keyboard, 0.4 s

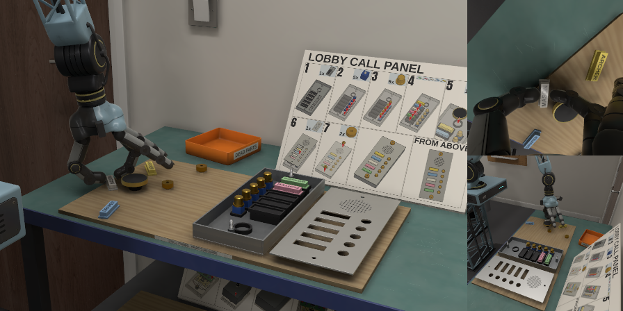R -262 536 1282, 15 99 6, 93 -16 32, 16, tips 0 -21 158, 30 124 157, 0 18 160, -30 125 157. Camera 557, 0 35 94, 100 -1 0

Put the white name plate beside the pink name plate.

> x10 thumb 0 5 0 middle 0 -6 0
